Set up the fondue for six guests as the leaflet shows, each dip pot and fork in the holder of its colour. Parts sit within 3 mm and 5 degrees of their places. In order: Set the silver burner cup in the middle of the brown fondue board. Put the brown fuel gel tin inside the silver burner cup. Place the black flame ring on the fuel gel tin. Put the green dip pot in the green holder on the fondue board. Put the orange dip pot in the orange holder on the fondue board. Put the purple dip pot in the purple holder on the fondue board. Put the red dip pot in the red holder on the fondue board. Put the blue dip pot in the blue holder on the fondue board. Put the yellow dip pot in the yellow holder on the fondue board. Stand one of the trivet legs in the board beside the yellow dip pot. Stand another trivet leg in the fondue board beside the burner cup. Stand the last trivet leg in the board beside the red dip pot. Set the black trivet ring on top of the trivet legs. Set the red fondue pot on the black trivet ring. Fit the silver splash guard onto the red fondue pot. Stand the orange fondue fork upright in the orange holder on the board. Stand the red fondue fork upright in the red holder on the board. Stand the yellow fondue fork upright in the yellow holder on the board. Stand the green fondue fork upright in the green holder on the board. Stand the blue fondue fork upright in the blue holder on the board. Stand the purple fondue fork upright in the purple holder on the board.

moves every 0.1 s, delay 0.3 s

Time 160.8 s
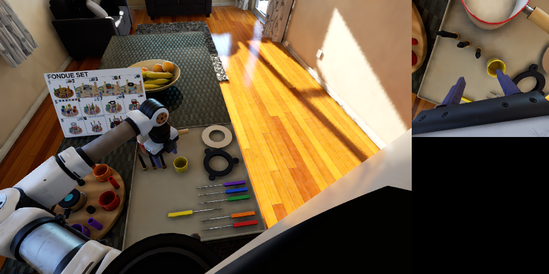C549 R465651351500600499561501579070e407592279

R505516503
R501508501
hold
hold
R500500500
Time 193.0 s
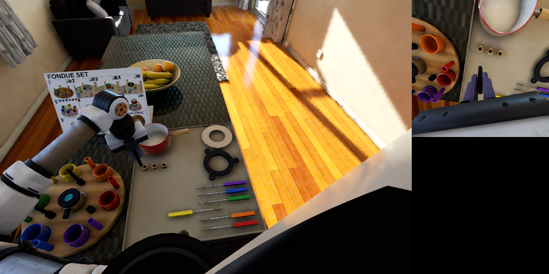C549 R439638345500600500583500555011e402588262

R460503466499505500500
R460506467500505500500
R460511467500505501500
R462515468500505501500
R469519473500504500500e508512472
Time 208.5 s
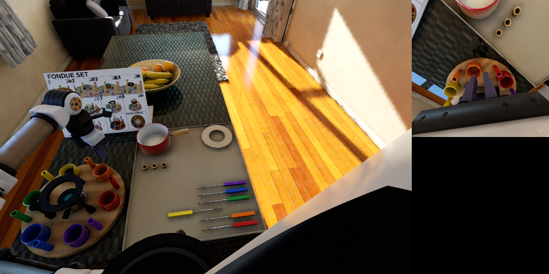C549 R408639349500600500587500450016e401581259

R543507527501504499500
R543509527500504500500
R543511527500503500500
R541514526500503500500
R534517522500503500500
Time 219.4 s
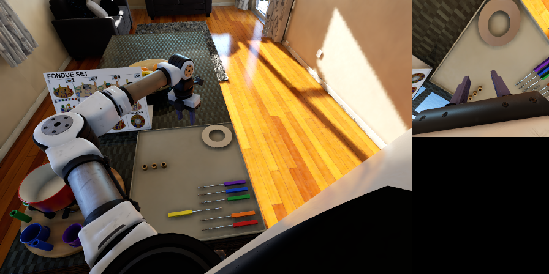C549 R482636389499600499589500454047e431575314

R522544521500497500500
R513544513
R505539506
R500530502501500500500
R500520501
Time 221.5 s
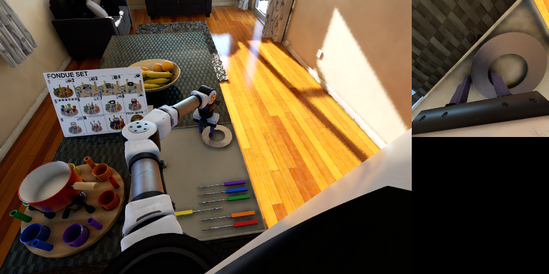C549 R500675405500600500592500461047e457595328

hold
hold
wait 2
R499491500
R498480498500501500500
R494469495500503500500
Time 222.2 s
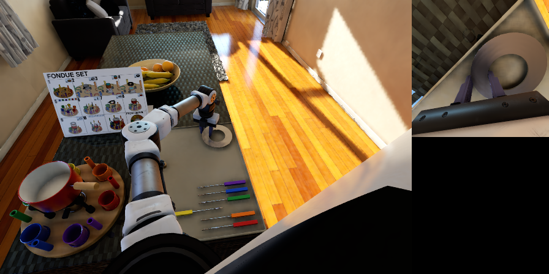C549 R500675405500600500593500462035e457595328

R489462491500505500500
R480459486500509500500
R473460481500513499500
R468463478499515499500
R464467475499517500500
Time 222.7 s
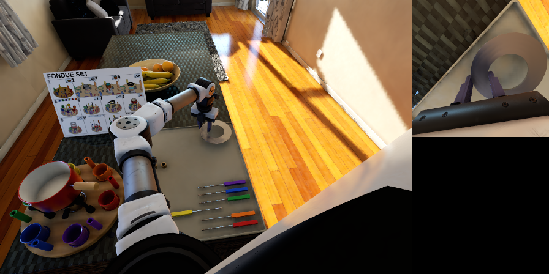C549 R497663403499600501591501458035e451589327

R462471474499518500500e464486472
R461473473499518500500e466490471
R460476473499519500500e468489468
R460478473500519500500
R460481472500519500500
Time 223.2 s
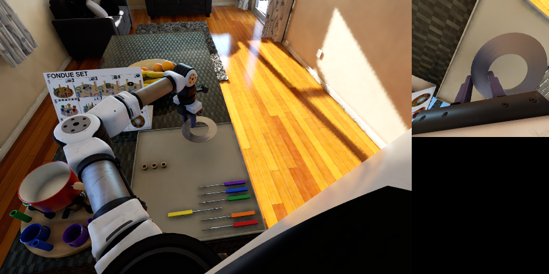C549 R482645393500600501577500437035e431578314

R460482472499519500500
R460484472499519500500
R460485473499518500500
R460486473500518500500
R460487473500519500500
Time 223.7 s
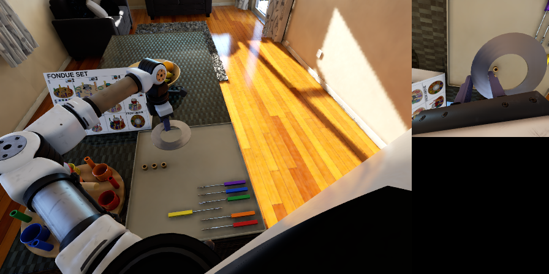C549 R460633378500600501550501414035e415573296

R460488473499519500500
R460489473499518500500
R460491472500518500500
R460492472500519500500
R460493473499519500500
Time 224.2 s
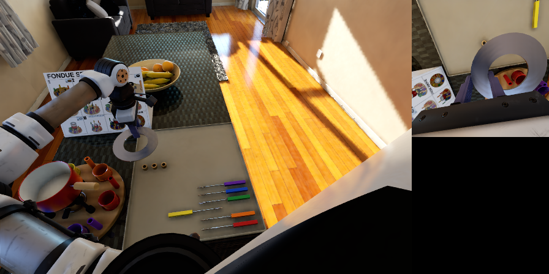C549 R436625361501600500513500401035e406570276

R461494473499519500500
R460495473500519500500
R460497473500519500500
R460499473500519501500
R461502473499518501500
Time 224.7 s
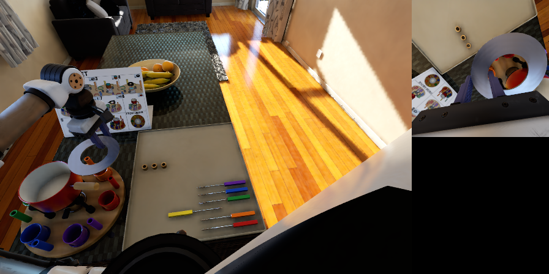C549 R414621346501600500478500402035e401569257

R465506476499516500500
R472510480500513500500
R481512487500509501500
R490511493500505501500
R496507497
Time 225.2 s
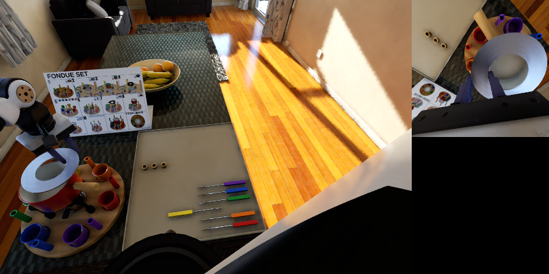C549 R393621332501600500447500415035e400571243

hold
R500500500499500500500
hold
hold
R501496502505500497500
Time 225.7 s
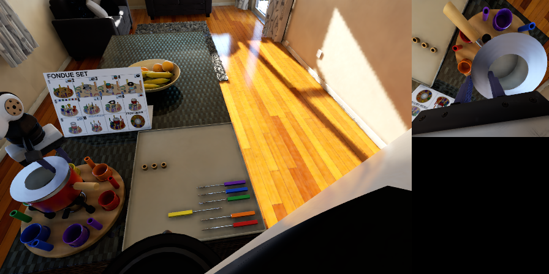C549 R388626328501600500439500421035e400573239

R502494504509500493500
R502497503507500494500
R502501502504500497500
R501504501
R500504500
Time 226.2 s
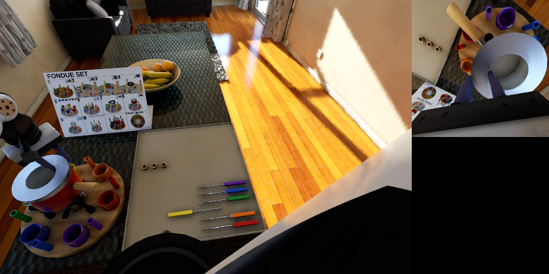C549 R388625329506600506439508421035e400575237

R499502498
R498501496
R497500496
R497500497
R498501498498500501500
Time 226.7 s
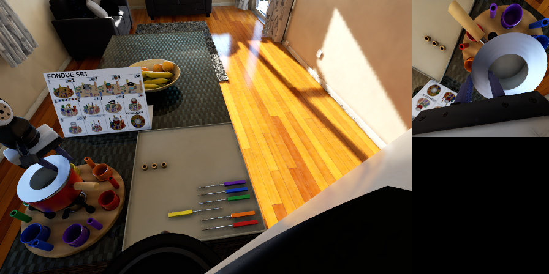C549 R388626329509599510440513421035e401578235

R499504499497500502500
R500506499495500503500e499500506
R500507499494500504500
R500508500495500505500
R500508500495500504500
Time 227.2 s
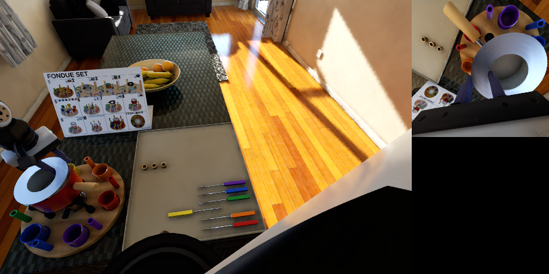C549 R387627328507599508439510421035e401577235

R501505502497500502500
R501503503
hold
hold
hold
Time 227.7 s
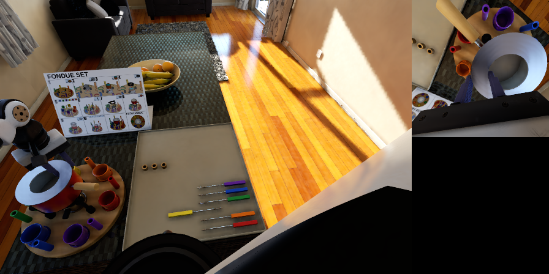C549 R387631328501600499439500421035e400577240

R500501500500500500510
R500501500500500500509
hold
hold
hold
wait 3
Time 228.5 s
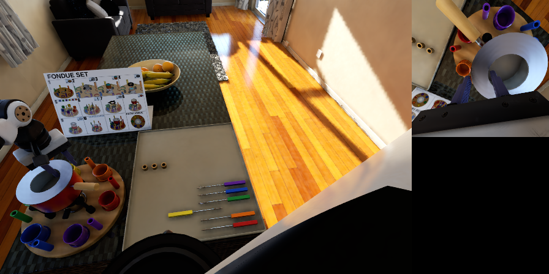C549 R387632329501600499439499421044e400577240

R501491500
R504482499500502500500
R515481497499507499500
R526484496498512498500
R533489494497516497500
R537492493496517496500
R538495493496518496500
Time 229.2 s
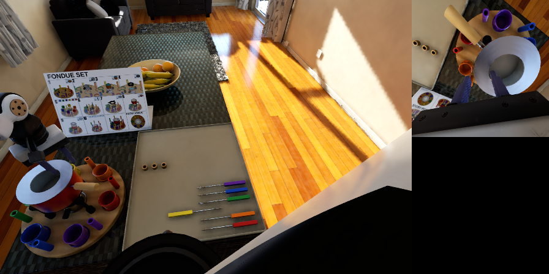C549 R390626328501600498436499424044e400574239

R538497494496518497500e500492502
R538499493496518498500e501483504
R538500492496518498477e501487507
R538501493495518497500e500495510
R537502493495518497500
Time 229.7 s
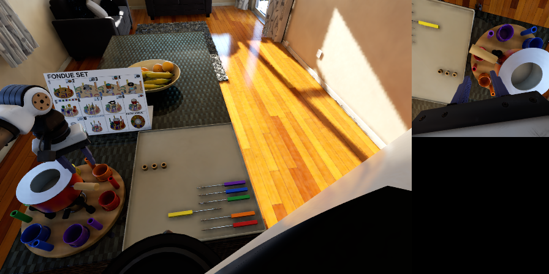C549 R410622325505599491415500448044e400571240

R536502493495518498500
R537502493496518499500e502488517
R537503493496518499500e503481517
R537504493495518499500e503486521
R536504493495518500500
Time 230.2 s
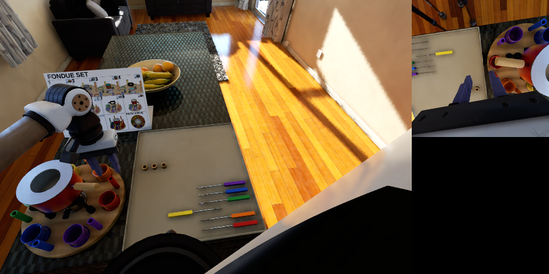C549 R430623320504598481402500480031e401567245

R536505493495517500500
R536505493495517500500
R536506493496518500500
R536507494496518501500
R536507494496518501500
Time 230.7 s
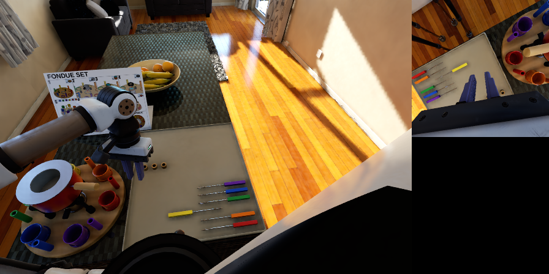C549 R450624316496596472401500514021e402561258

R536507494496518502500
R536508494496518502500
R535510494496518502500
R535511495496518502500e526502547
R536511495496518503500e532490548
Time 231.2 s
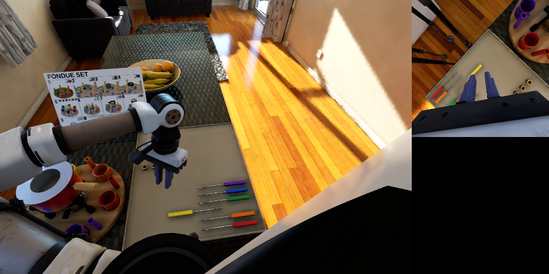C549 R470628313483593468411500546021e408562278

R536511495497517503500e539487547
R536513495497517503500e540498545
R535515495497518503500
R536517495497518503500
R536518496498518503500
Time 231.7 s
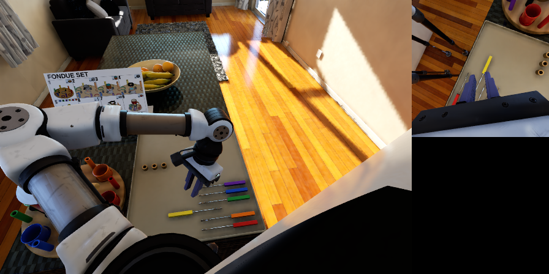C549 R488633310469590470430500571021e424560304

R536521496498518503500
R535525496498518504500
R535531496499517504500
R533536497499516503500e560517519
R525537498499512502500e550506513
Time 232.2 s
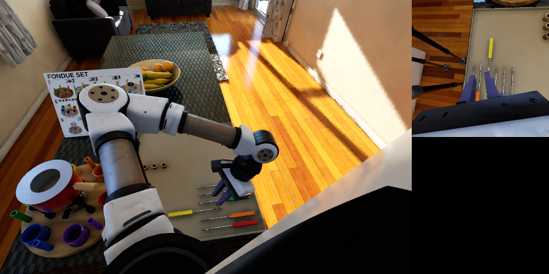C549 R509644307453586479461501592021e450567326

R516534499500508501500
R508527499
R503519499500501500500
R501509500
hold
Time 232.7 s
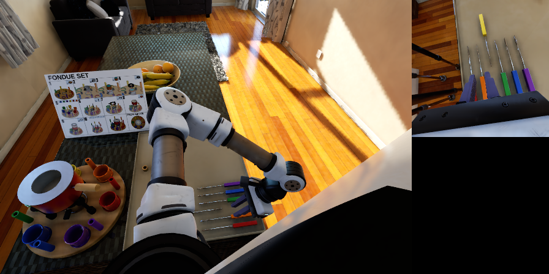C549 R523661306444582490484501599021e479576335

hold
hold
R499501501
R499503501501501500500
R499506501
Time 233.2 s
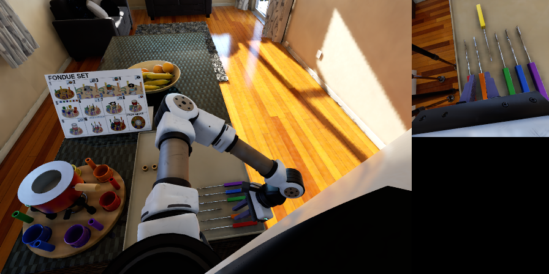C549 R525669306443582492487501599021e481580336

R499507500
R500510500
R500512500
R500510500
R500506500
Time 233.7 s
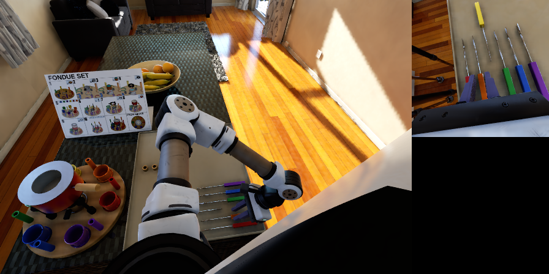C549 R524671306443582493487500599021e481581336

hold
hold
R500500500500500500479
hold
hold
hold
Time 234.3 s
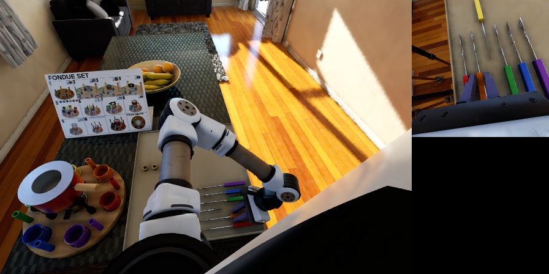C549 R524675306443582493487500599021e482584336

hold
hold
R498492501500499499500
R496484502500497498500
R489484503501493496500
R483487505501488495500
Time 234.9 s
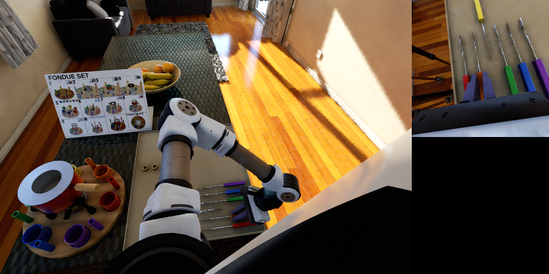C549 R524675306443582493487500599012e482584336

R479488507501485493500
R477489508502483492500
R476489508503483492500
R475489508504483493500
R476490508504483493500
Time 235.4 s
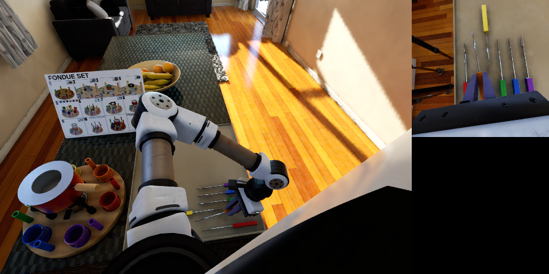C549 R517668308452587485471500596012e466577333

R476490509504483493500
R476490509505483493500
R476490509506483494500
R475491510506483494500
R476491510506483494500
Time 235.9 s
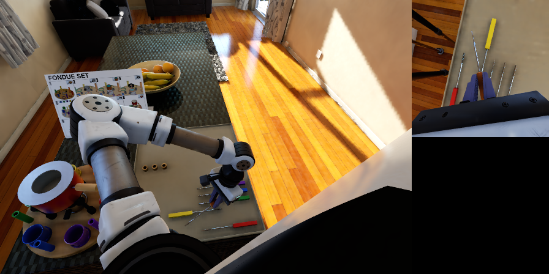C549 R504662313471593479442500581012e439569320

R475491510507483495500
R475490510507482495500
R475490510507483496500
R475491511508483496500
R475491512508483497500
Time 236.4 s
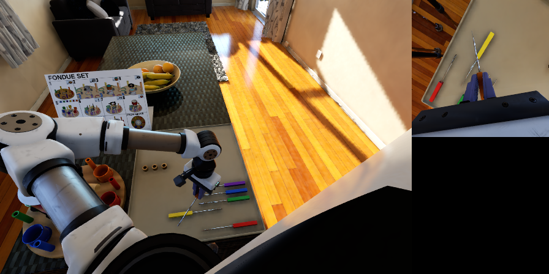C549 R491657318488598484419500559012e419563300

R475491511508483497500
R474490511508483498500e486499464
R474491511508483499500e488499466
R474491511509483499500e492496468
R473491511509483499500
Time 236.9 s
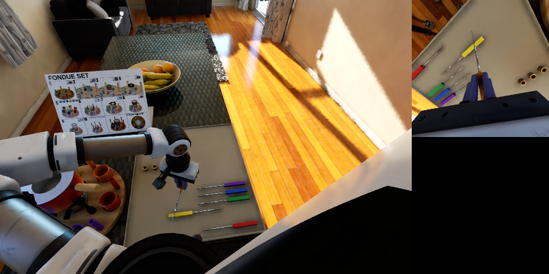C549 R479652324498600495405500532012e408560279

R473490511509483500500
R473491512509483501500
R473491511508483501500
R472491511508483502500
R472490511508482503500
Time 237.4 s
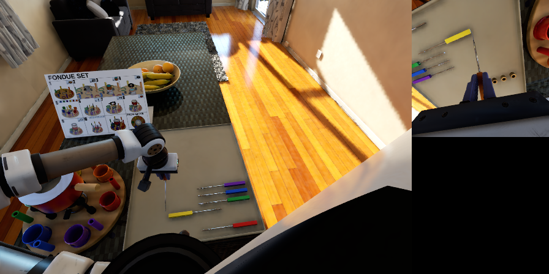C549 R463646330499599513400500497012e404558261

R472490511508482503500
R471491511508483503500
R471491511508483504500
R471491510508483505500
R471490510508483505500
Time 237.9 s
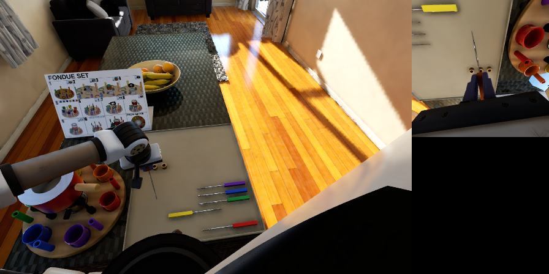C549 R448641336489596526407499464012e403556252

R471490509507483505500
R471491509506483506500e499502502
R471491509506483506500
R471491509506483507500
R471491508505483507500
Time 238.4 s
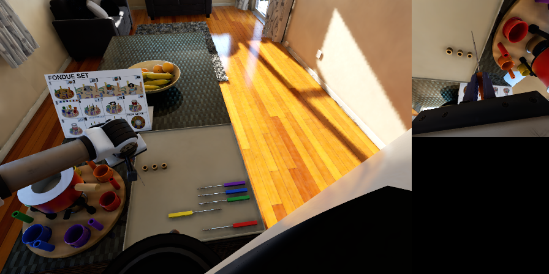C549 R432636342472590533423499436012e403555249

R471491508505483507500
R471491508505483508500
R471491508504483508500
R471491507503483508500
R471491507503482509500
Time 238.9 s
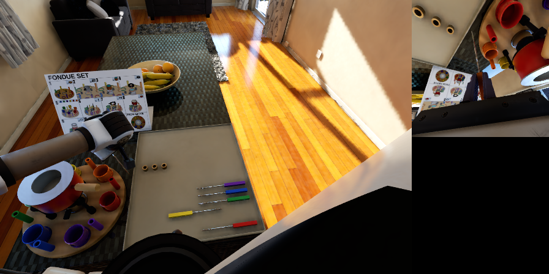C549 R416631347451582530448499415012e403555254

R471492506502483509500
R472492506501483509500
R472492506501483509500
R473493506501483509500
R476495505501485508500
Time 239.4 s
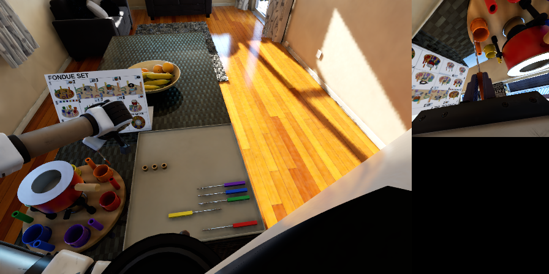C549 R400626350431571515478499402012e405554264

R480497504500488506500
R486499503499491504500
R491501502499494503500
R495502501500497502500
hold
